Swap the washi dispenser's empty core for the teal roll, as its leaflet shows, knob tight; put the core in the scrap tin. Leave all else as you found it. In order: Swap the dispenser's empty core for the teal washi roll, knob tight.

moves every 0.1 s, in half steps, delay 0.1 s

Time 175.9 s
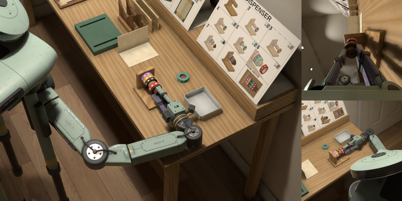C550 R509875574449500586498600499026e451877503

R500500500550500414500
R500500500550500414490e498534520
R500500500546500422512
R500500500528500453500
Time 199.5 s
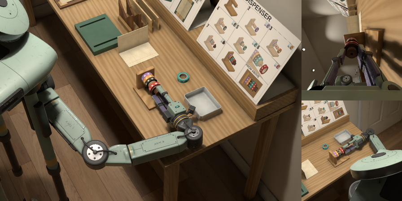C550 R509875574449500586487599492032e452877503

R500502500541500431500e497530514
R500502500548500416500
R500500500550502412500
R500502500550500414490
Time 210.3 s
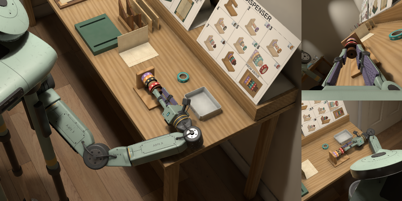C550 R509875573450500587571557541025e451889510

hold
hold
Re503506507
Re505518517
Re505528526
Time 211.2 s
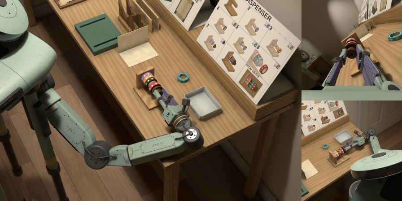C550 R510874572452502587573556539025e452895515

R513504474501498506500
R504504503500500500500
hold
R501510515498504500500
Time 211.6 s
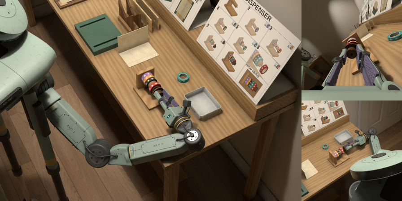C550 R510874570450501587572556541025e453894516

hold
hold
R500498500500500500500
R502500500e498490489
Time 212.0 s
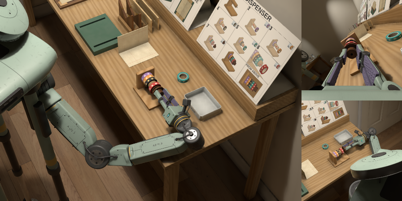C550 R511874571452503588574556539025e453895516

Re495472473
Re494458460
Re493450456
Re494446458
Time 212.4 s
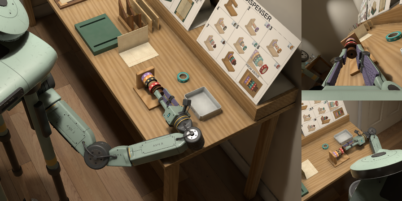C550 R511874571452502588573556539025e452890511

Re497442463
Re499438467
Re500436471
Re503434476
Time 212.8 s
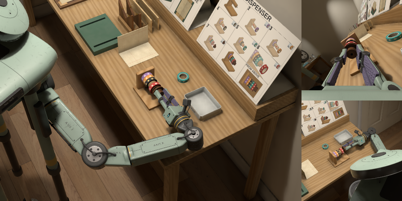C550 R511874571452502588573556539025e451878503

Re504428480
Re507430487
Re511430494
R500502502e509434498
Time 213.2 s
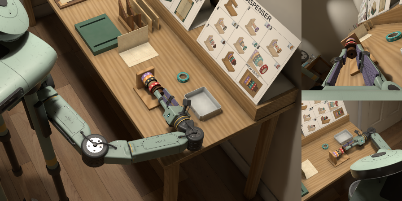C550 R511874571452502588573556539025e452864499

Re510456502
hold
hold
hold
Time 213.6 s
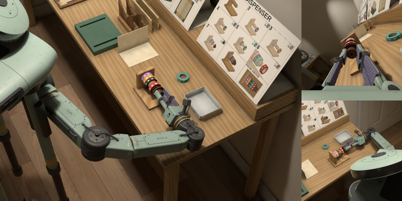C550 R511874571452502588573556539025e454854499

R507500487
R513500476
R510500480
hold
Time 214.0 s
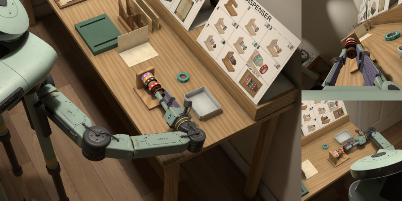C550 R512874569452503588574556539025e454855499

hold
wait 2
R502500500
hold
R502500498
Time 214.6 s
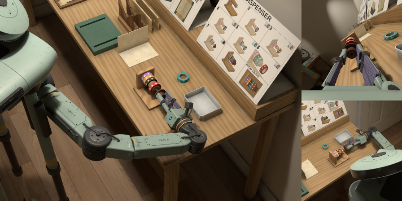C550 R513874568452502588573556539025e455855500

hold
R500500500
hold
hold
R499500504 B500499499
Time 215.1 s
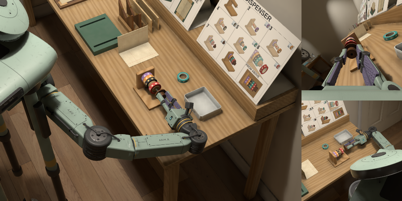C550 R513874568452502588573556539025e455855500

R500500510500498500500 B499499497
R499500516 B498500494
R498500522500496500500 B497500492
R496500528500496500500 B496500490
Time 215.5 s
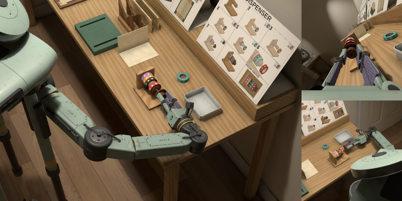C550 R513874568452502588573556539025e455855499

R497502534500496500500 B495500488
R496500540500494500500 B495500485
R495498544500494500500e519494516 B494500484
R496500548500494500500 B494500483
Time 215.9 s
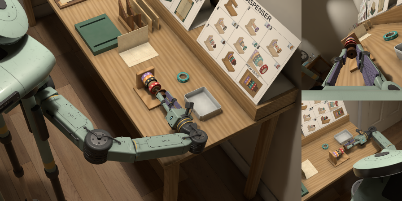C550 R513874568452503587573556539025e456855497

R493500554500492500500 B493501481
R494500558500492500500 B492501479
R494500560500492500500 B492500478
R494500560500492500500 B492500478
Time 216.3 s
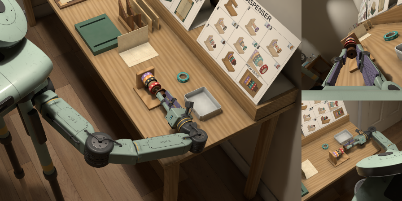C550 R513874569451502587573556539025e457855493

R493502564500492500500e524496523 B491500477
R492500568500490500500 B491500476
R493498566500490500500 B491500476
R492500568500490500500 B491500476
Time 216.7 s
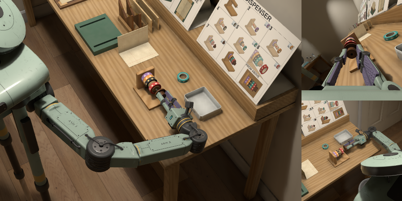C550 R513874569451502587573556539025e458855488

R492500568500492500500 B491500476
R493498564500492500500 B491500476
R494500562500492500500e525496528 B491500477
R494500562500492500500 B492501477
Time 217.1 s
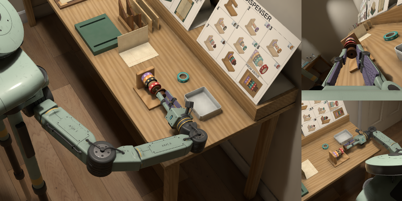C550 R513874569451502587573556539025e459856484

R494500558500492500500 B492501479
R495502556500492500500 B493500480
R494500552500492500500 B493500482
R495500544500494500500 B494500483
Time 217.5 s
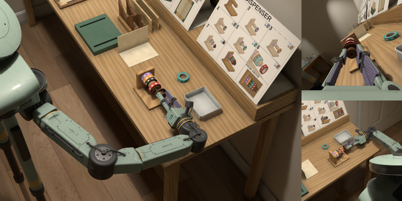C550 R513874569451502587573556539025e461856481

R496500542500494500500 B494500485
R497500536500496500500e515494517 B495500487
R496500530500496500500 B496500489
R497500524 B497500491
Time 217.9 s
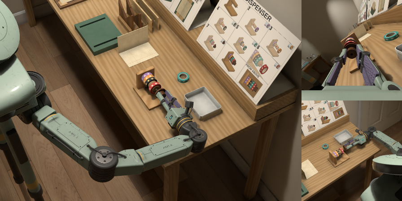C550 R513874569452502587573556539025e461856479

R498500518500498500500 B497500493
R500500512500498500500 B498500495
hold
hold
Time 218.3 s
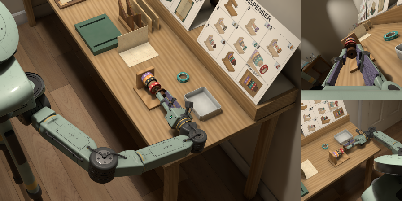C550 R513874569452502588573556539025e461856478

hold
hold
Re500506500
Re494534499
Re491562502
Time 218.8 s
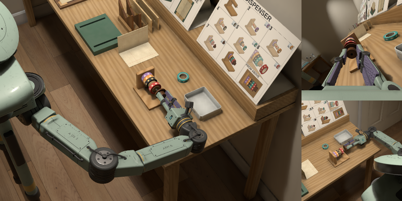C550 R513874569452503588573556539025e462857478

R500500500e491570506
Re490570510
Re491570516
Re493566523
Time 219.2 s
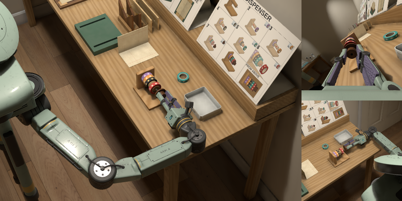C550 R513874569452503588573556539025e459870479

Re494564527
Re496564532
Re497560536
R500500500498504502500e491546525
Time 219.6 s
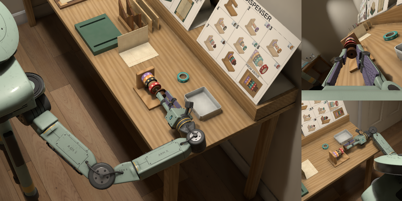C550 R513874569452503588573556539025e458884484

R498502500491510506500e484522499
R496502497484516511500
R495502495477522514500
R495502495475526513500
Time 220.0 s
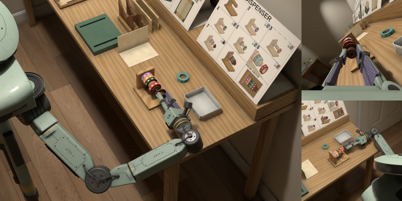C550 R512875569459508591573563527025e455890485

R497502495473526513500
R497504495473526515500
R497504495474526515500
R495504495475526513500
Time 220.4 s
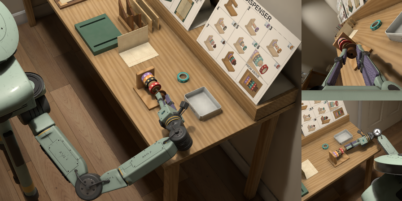C550 R512876568476524594568573499025e448887476

R495504495475524513500
R495504493473526515500
R495504493474526515500
R495502493474526515500
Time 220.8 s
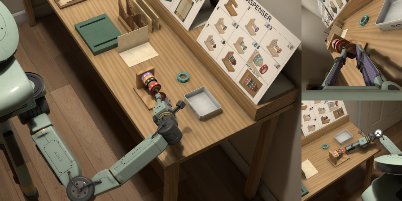C550 R511876566491540591558577472025e442880468

R495504495475524513500
R495504495473524513500
R495504495473526515500
R495502493473526515500
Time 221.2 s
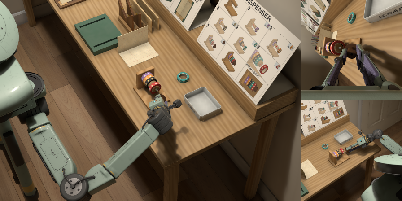C550 R510877565502556583542574448025e440868461

R495504493474526515500
R495502493474526515500
R495504495475524513500
R493504494473526513500
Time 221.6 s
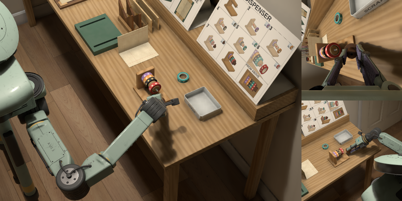C550 R509878564510572569522566428025e439851459

R493502494473526515500
R493502493474526515500e514430519
R495502493474526515500e518438524
R495504493473524515500
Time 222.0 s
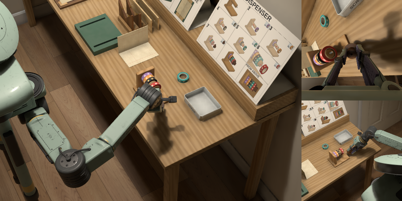C550 R507879563513585551501552415025e441835461

R493502493473524515500
R493502494473526513500
R493502494475526513500e523448539
R493502493474526515500e532478535
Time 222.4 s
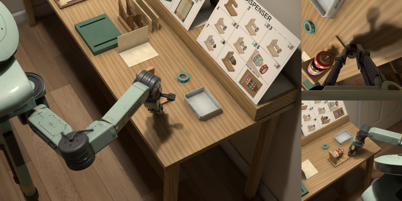C550 R506879561512594531479533408025e445820468

R493502493473526515500e540504533
R493504494473524515500e542506535
R493504494475524513500e540506537
R495508495479520512500e534508531
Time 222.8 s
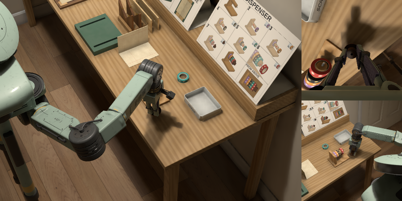C550 R505880560505599511459512409025e453819475

R496518497484514509500e526508524
R498530498491508504500
R498536498496504501500
R500528500
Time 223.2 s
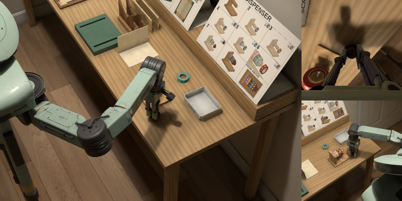C550 R504885559500600500450501413025e458820480

hold
R500502500
hold
hold
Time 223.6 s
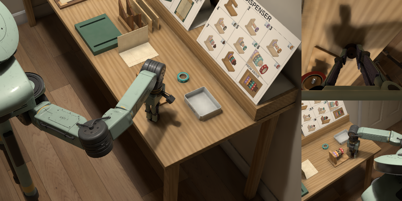C550 R504887559500600500450500413025e459821480

hold
hold
R500500502
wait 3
R500500500500500500516
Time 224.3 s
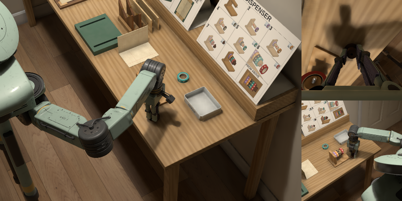C550 R504887559500600500450500413025e459821481

hold
hold
hold
hold
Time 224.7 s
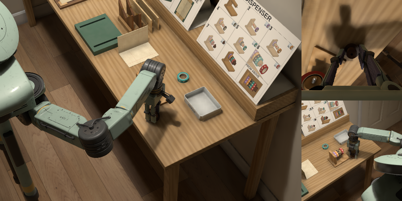C550 R504887559500600500450500413041e459821481

hold
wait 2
R500472502502500500521
R502446502508502502500
R505454507520506504500
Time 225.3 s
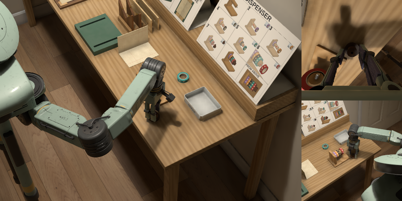C550 R504883559500600502450501413042e458821481

R508478510529510506500
R512492513535512509500
R511492515537512508500
R511492515539512508500
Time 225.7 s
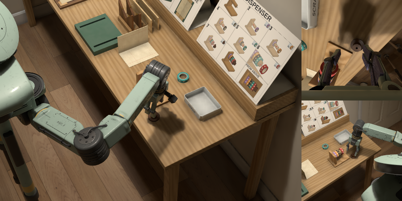C550 R506878562496597523443517419062e455825475

R509492514537512508500
R512490513537512508500
R512490513537512508500
R512492513537512508500
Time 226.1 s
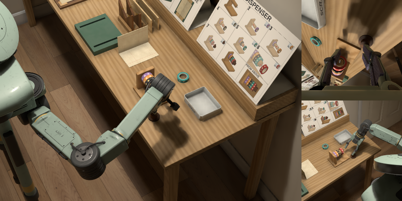C550 R508876564494587549435534432062e452836469

R511492515537512508500
R509490514537510508500
R509492514535510507500
R500494522527508506500
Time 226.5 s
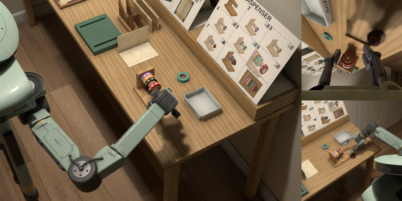C550 R510874568494570571428547449062e449850465

R489496533518506504500
R482498537
R481502535
R485502522
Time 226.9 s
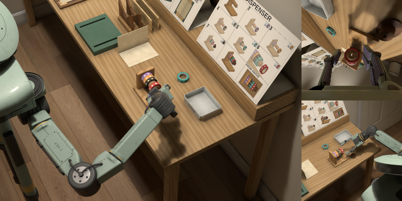C550 R508873574496562578425550456062e447857465

hold
R500500500
hold
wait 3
R499500504
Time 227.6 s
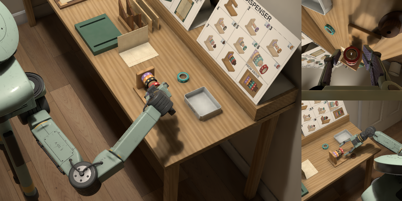C550 R507874576496562578425550456062e448856465

R497500505500500500479
hold
hold
hold
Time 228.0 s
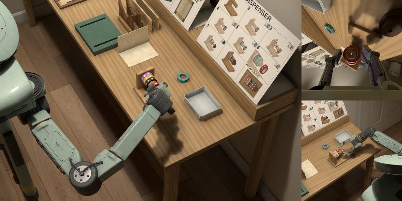C550 R506874577496562578425550456054e448856465

hold
hold
hold
hold
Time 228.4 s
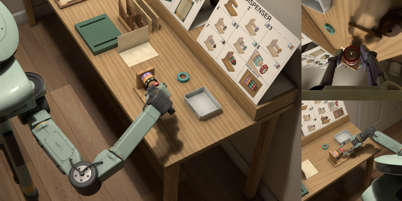C550 R506874577496562578425550456049e448856465

R500500500500500500490
hold
hold
hold
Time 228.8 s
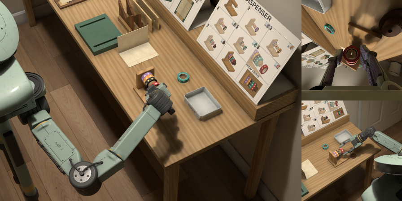C550 R506874577496562578425550456048e448856465

hold
R509500487
R516498471
R525498456497498495500e495506497
R530498453492496490500
